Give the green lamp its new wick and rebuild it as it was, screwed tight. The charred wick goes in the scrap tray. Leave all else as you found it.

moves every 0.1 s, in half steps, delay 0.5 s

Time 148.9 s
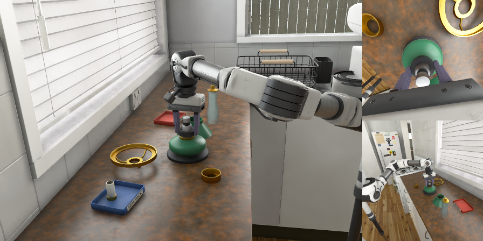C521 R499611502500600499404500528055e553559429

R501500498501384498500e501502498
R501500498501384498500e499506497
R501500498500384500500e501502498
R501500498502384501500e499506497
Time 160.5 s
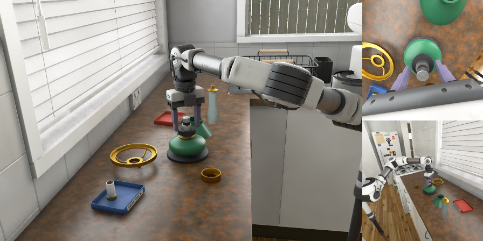C521 R499607502500600500592500539064e555553431

hold
hold
hold
hold
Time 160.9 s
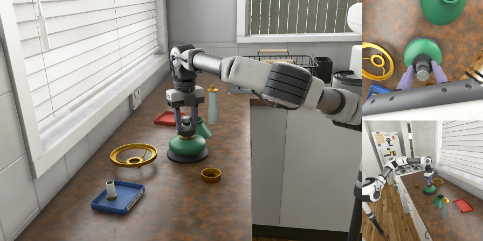C521 R499607502500600500592500539038e555553431

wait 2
R500482500
R500458500
R503426499
R503406499500506500500e508470515
R498414490500532500500
R494442481500562500500
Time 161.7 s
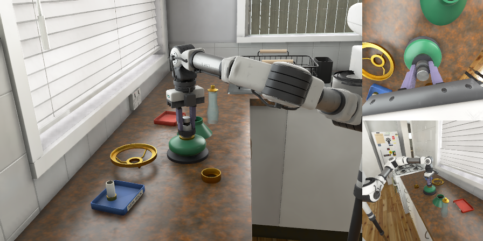C521 R499607502500600500592500539032e555553431

R490474472500586500500
R489496469500600500500
R490508468500606500500
R490512468499606502500
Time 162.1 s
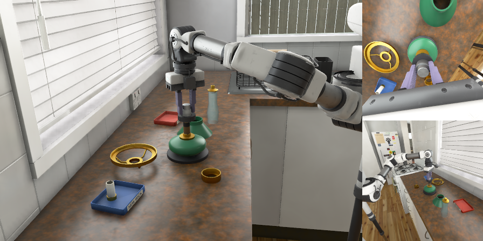C521 R499591501500600500594500535032e557547433

R490514468499606502500
R491516470500608500500
R491516470500608500500e506514485
R490518472499606502500e508510484
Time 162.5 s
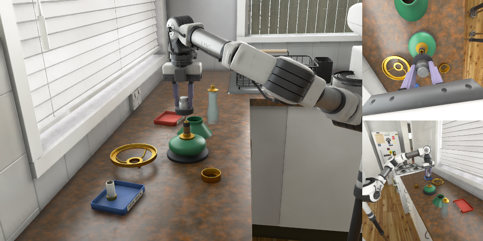C521 R497586496500600500596500473032e556550432

R491518473499606502500e513500484
R493520474500608500500e507508486
R493522474500608500500e508512484
R492524476500606500500e509506487
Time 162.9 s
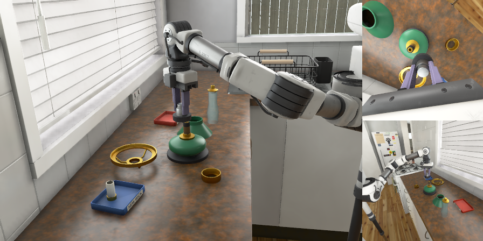C521 R495589489500600500550500413032e555558428

R491524475500606500500e506510488
R492522476500608500500e506510488
R492524476500608500500e509506487
R491524477499606502500e506514488
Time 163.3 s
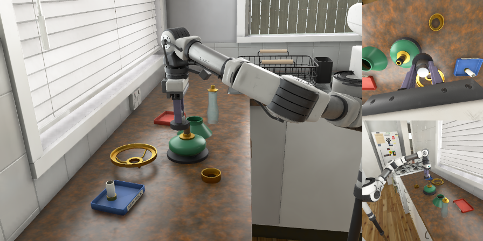C521 R493593483500600500475500403032e557559425

R491526477500606500500e506512489
R492526476500608500500e508506489
R492524476500608500500e506514488
R492524476499608502500e502526488
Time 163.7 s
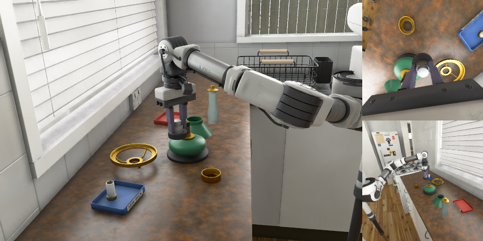C521 R492599478500600500414500448032e558562422

R491526477500606500500e506514489
R492526476500606500500e509500491
R494530477500606500500
R493538478499600502500
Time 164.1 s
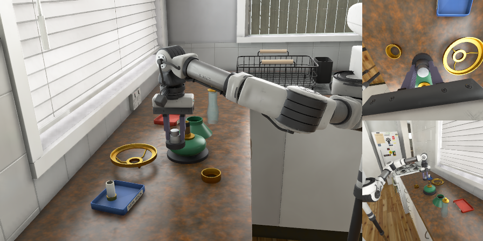C521 R490604473500600500403500523032e560563419

R494544486500572500500
R496540491500540500500
R499524497500516500500
R501508498
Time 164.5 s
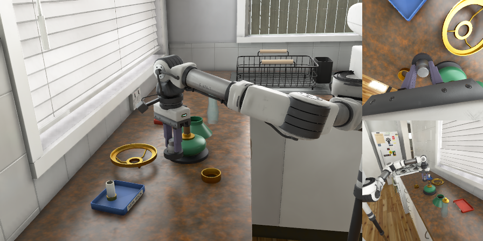C521 R488610468500600500446500584032e561566417

hold
R500500500500500500500
hold
hold
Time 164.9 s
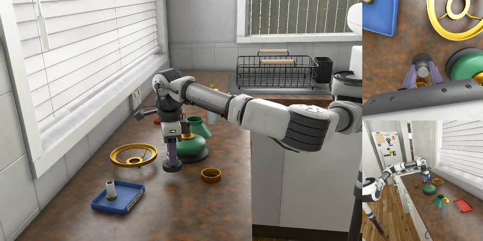C521 R487618466500600500488500599032e561573415

R500512500
R500526500
R500530500
R500522500500500500513
R500510500
hold
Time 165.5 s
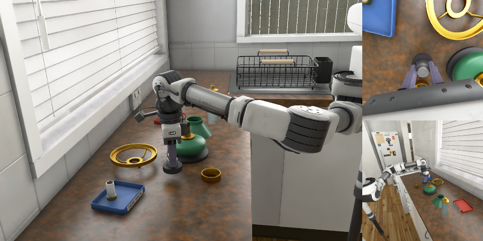C521 R487619466500600500489500599032e561573415

R500502500
hold
hold
R500480500
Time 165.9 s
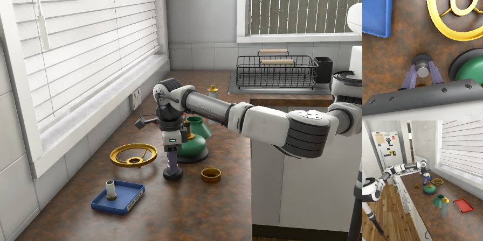C521 R488624466500600500489500599033e561576414

R502458501
R504428509500502500500
R508410524500506500491
R516410551500512500500
R526426576500518500500
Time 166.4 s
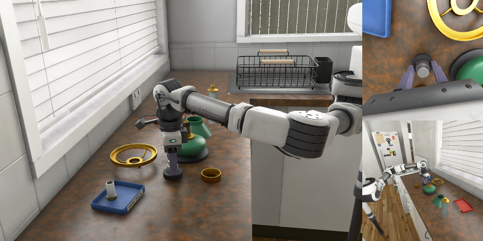C521 R488624466500600500489500599045e561576414

R531438593500522500500
R531442597500522500500
R531448597500522500500
R530456590500520500500
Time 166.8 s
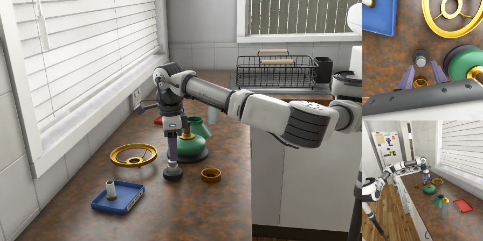C521 R488611468500600500490500600045e561569416

R524482571500516500500
R515510549500510500500
R506534523
R501540507
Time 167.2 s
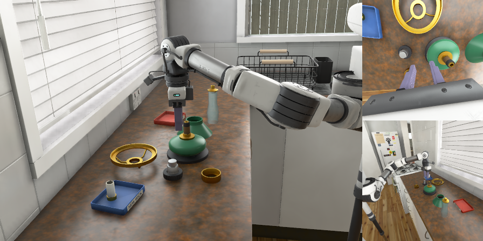C521 R494597486500600500505500600036e556562424

R500528500
hold
hold
hold
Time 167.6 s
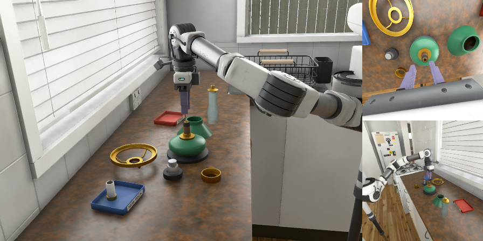C521 R499592501500600499516501599036e552558432

hold
R498512499
R497526501
R497540501
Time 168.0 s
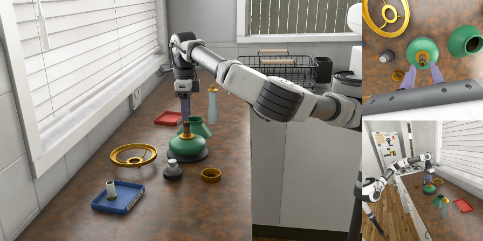C521 R499598502500600499517501599036e551561431

R500546500
R500540500
R500528500
R500512500
R500504500
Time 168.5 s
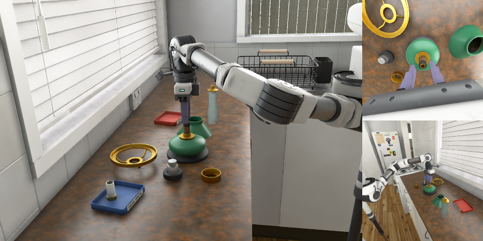C521 R498601502500600500517501599036e551562431

hold
R500500500500502500473
hold
hold
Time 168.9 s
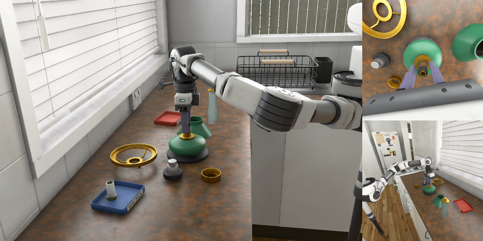C521 R498609502500600499517501599036e550566429

hold
hold
hold
hold
hold
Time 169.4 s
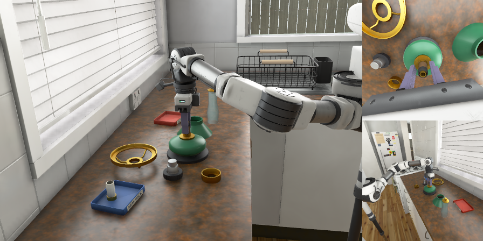C521 R498609502500600499517501598036e550567429

hold
hold
R500496500
R500492500
R500490500
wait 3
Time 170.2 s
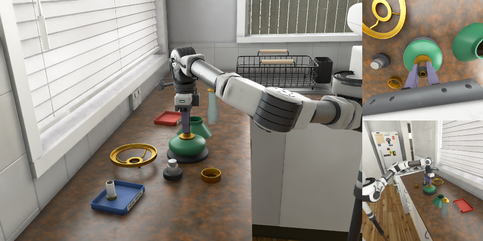C521 R498609502500600500517501598021e550567429

R500482500
R500458500
R500426500
R501408503
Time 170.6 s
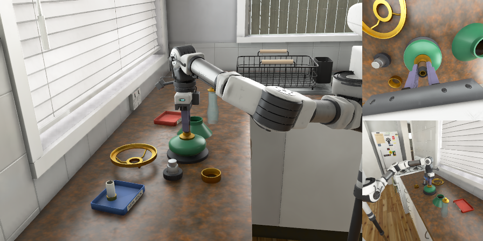C521 R498608502500600500517500598021e550566429

R498414517500502500500
R495444536500506500500
R486492565498510499500
R481520589500514500500
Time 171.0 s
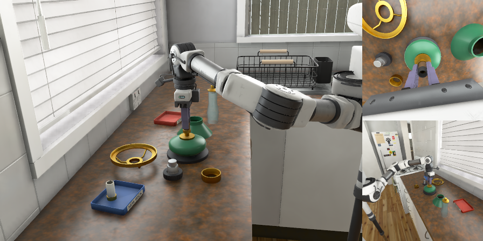C521 R498604502500600500517500598021e550564430

R478532603500516500500
R479532606500518500500
R479532606502518501500
R477532605502518501500
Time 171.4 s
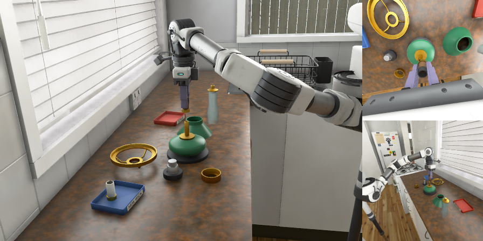C521 R498588505500600500519500598021e549557436

R477534605502518501500
R479532606500516500500
R479532606500516500500
R478532608502518501500
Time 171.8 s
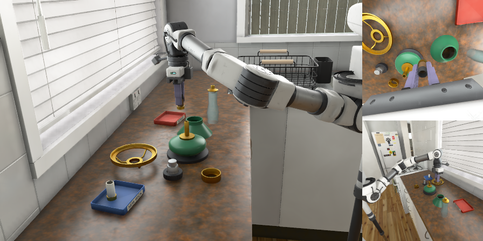C521 R493593526501600499530501595021e541558453

R478534608502518501500
R477534605502516501500
R479536597501516503500
R482542583501514503500
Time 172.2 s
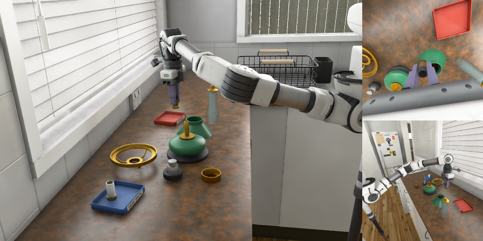C521 R489600548501600499542500591021e535562474

R488544553
R494540524500504500500
R495524504
R498508499
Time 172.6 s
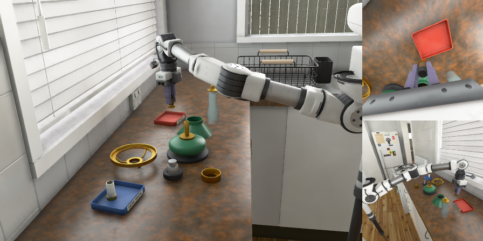C521 R484606570501600499553500585021e536566499

hold
hold
hold
R500514500
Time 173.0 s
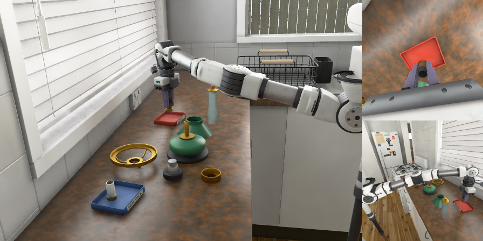C521 R482615582500600499559501581021e540571515

R500528500
R498536499
R500534500
R500528500
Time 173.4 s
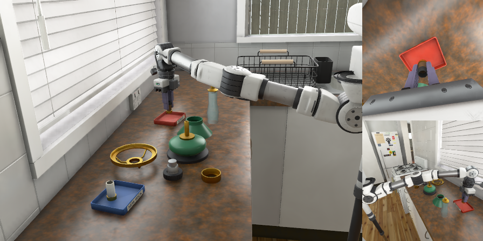C521 R481616582500600499559501581021e540572515

R500522500502498501515
hold
R500508500500500500500
hold
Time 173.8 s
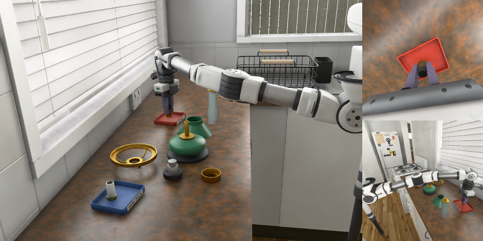C521 R481622582500600499559501581021e539574513

hold
hold
hold
hold
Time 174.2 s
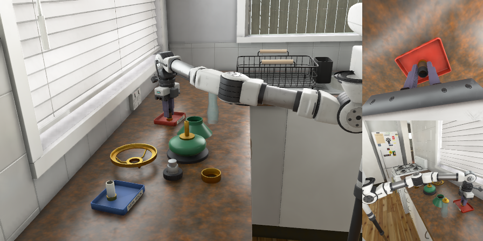C521 R481625582500600500558500581031e538576511

R500482500
R500460500
R499434497
R498422487500498500500
R491436461500492500500
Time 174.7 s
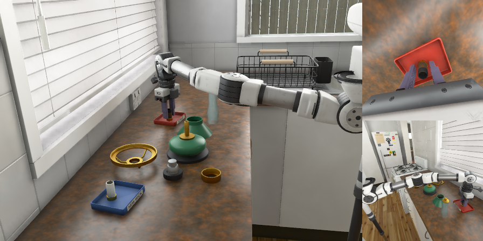C521 R481626582500600500559500581036e538576512

R483464433500486500500
R476486408501482503500
R472494398501480503500
R473498391501480503500
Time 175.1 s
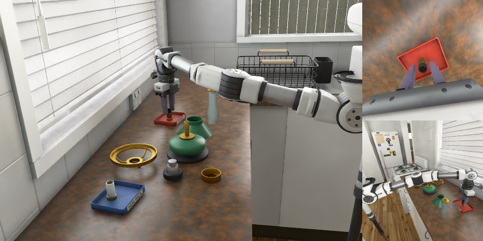C521 R481618582500600500559500581036e539573513

R473498391502478501500
R472498393502478501500
R472498393501478503500
R472500393499480502500
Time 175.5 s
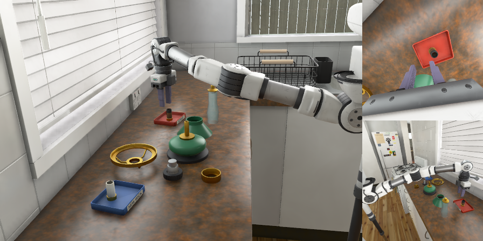C521 R478609569499600500551501586036e536568501

R471498390499480502500
R470498392501478503500
R470498392501478503500
R472500393501480503500
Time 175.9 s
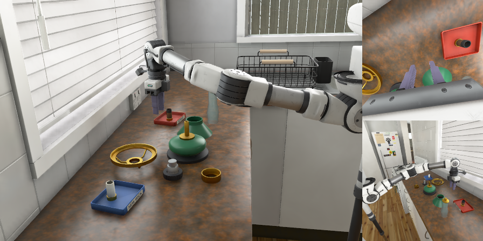C521 R473608547497600501537500593036e534567480

R472500393499480502500
R473498391499478502500
R473498391501478503500
R472498393501478503500
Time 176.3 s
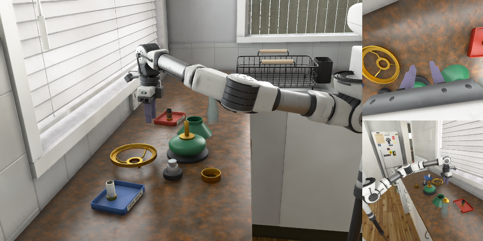C521 R467608524495600501522500597036e536567463

R470500392499478502500
R470500392499478502500
R473500391498480504500
R473498391498480504500
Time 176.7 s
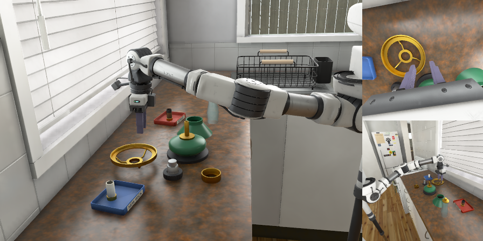C521 R461608501493600500507501600036e539567451

R470498392498478504500
R470498392501478503500
R471502395501480503500
R476508404498482504500
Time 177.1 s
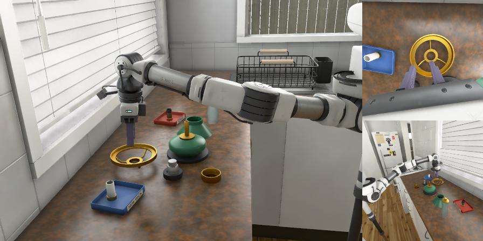C521 R456608478492600499491500600036e542567443

R480514422496484503500
R486526452499490502500
R492532480
R498524495
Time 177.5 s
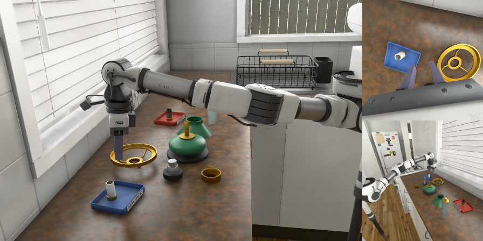C521 R450607455490599497476500597036e543567441

hold
R500500500
hold
hold
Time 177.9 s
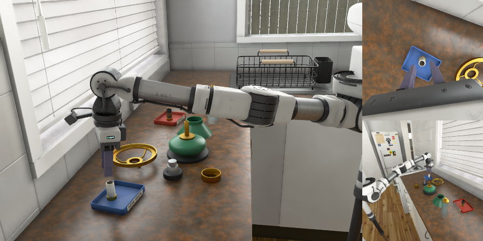C521 R446610439489599496466500594036e541569443

hold
R502510501
R504522502500498500500
R502536501
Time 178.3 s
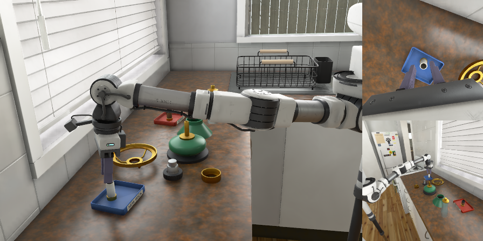C521 R446613438489599496466500594036e542571442

R502544501
R499540502
R500526500
R500512500
hold
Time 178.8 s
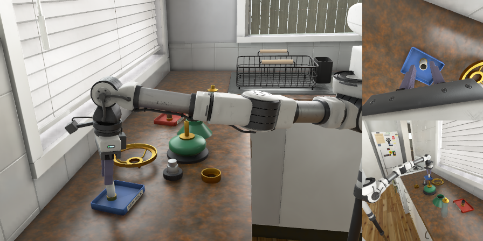C521 R446615438489599496465500594036e542572441

hold
R500500500500500500473
hold
hold
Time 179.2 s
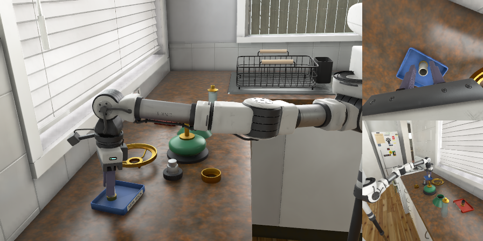C521 R446623439489599496465500594036e543575438

hold
hold
hold
hold
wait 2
